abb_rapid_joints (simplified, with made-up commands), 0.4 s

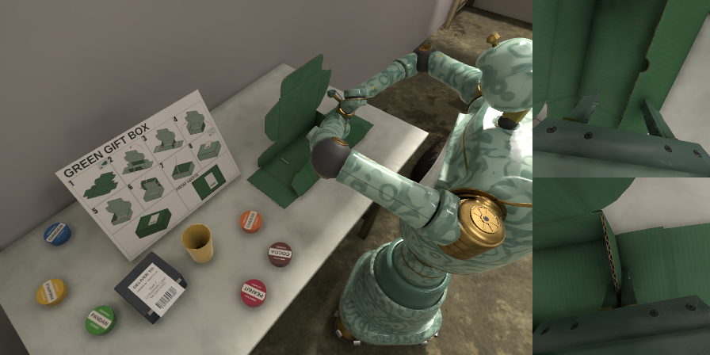R joints 83 48 -98 106 -149 82 53, 517 -239 919, 37 -6 -93, -16 -99 0, 4. L joints 108 4 -122 92 -116 55 -18, 503 -43 962, 34 -20 -92, -92 12 -37, 71. Torso joints 365. Base. Camera 243 724 1835, 32 -53 -79, -86 -50 -1
T_ROB_R: MoveAbsJ [83.0,47.7,-98.1,105.7,-148.8,82.2,52.7], v10, fine, tool0;
T_ROB_R: g_MoveTo 3.6;
T_ROB_L: MoveAbsJ [107.6,4.5,-121.8,92.0,-116.4,54.7,-18.0], v10, fine, tool0;
T_ROB_L: g_MoveTo 71.4;
Set_torso [365.2];
Set_base [0.0,0.0,0.0];

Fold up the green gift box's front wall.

T_ROB_R: MoveAbsJ [82.1,47.6,-98.2,104.8,-147.9,80.7,51.6], v20, fine, tool0;
T_ROB_R: g_MoveTo 0.0;
T_ROB_L: MoveAbsJ [105.7,3.8,-122.6,89.2,-117.0,53.4,-18.7], v30, fine, tool0;
T_ROB_L: g_MoveTo 70.4;
Set_torso [364.3];
Set_base [0.0,0.1,0.0];
